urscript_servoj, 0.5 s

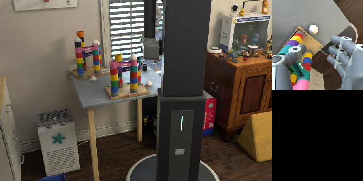R joints -48 43 -37 129 48 38 75, 432 105 929, -7 3 -100, -51 -86 1, 57, tips 0 -41 176, 30 39 178, 0 39 178, -30 39 178. Torso joints 892. Base. Camera -1356 247 1526, 91 -2 -42, -2 -100 -1
servoj([-0.8317, 0.7443, -0.6503, 2.2433, 0.8373, 0.6638, 1.3040])
rq_move(159)
set_thumb([0.000, -0.041, 0.176])
set_index([0.030, 0.039, 0.178])
set_middle([0.000, 0.039, 0.178])
set_ring([-0.030, 0.039, 0.178])
set_torso([0.892])
set_base([0.000, 0.000, 0.0000])

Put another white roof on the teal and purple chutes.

servoj([-0.7146, 1.0125, -0.4908, 2.1313, 1.2768, 0.6011, 1.3956])
set_thumb([0.000, -0.042, 0.176])
set_base([0.000, 0.000, -0.0002])
